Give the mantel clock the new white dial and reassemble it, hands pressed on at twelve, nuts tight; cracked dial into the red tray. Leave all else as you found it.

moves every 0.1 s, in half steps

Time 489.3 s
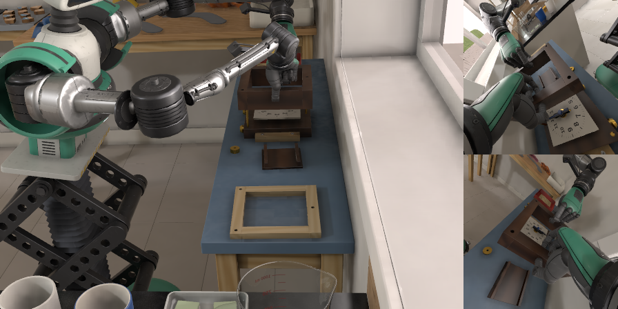C528 R518639581501600509508491599010t518528608i518562609m506545563r490543556l478542551e461603494 L522637620499599488509512599010t517471607i518437608m507455563r490457556l478459551e452598682

R508498603e524496582 L508496600e483504517
R506502591e519498576 L506500591e489504509
R506508563e511502553 L504506561
R503516534e506508529 L501514533
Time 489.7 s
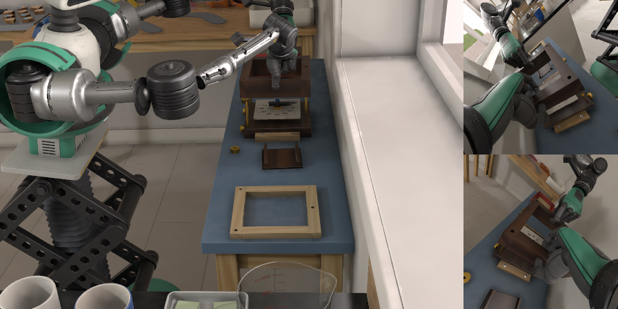C528 R520640600501600509507491599010t518528608i518562609m506545563r490543556l478542551e465602509 L524638638499599488509512599010t517471607i518437608m507455563r490457556l478459551e449598685

R502512512e502508509 L501510510
Re501504502 L498502501
Rt501523485i505477484
R500496500503500500500
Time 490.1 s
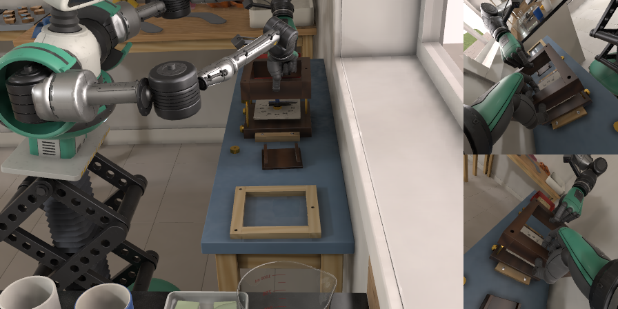C528 R520642602501600510508490599010t518528608i518563609m506545563r490543556l478542551e465603510 L524640640499599488509512599010t517471607i518437608m507455563r490457556l478459551e449599685

hold
hold
R499502498500498500500 L497504497497500500500
R499506498497498500500 L496508495496498501500
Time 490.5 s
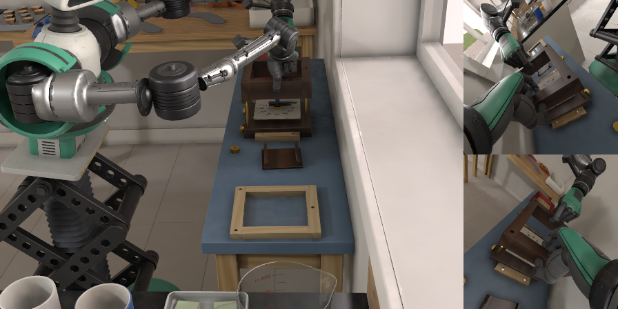C528 R520642602501599510507490599010t517529608i518563609m506545563r490543556l478542551e465604511 L524640640499599488509512599010t517471607i518437608m507455563r490457556l478459551e449599686

L497508497
R497502500
R497502500 L497502497499500498500
R499504498 L497504497
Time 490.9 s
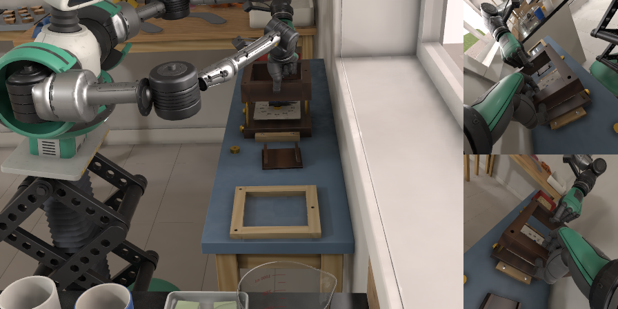C528 R520643601501600509507491599010t517529608i518563609m506545563r490543556l478542551e465604511 L524642640499599487508513599010t517471607i518437608m507455563r490457556l478459551e449600686

R500506500 L499506498
R498508501 L499506498
hold
hold
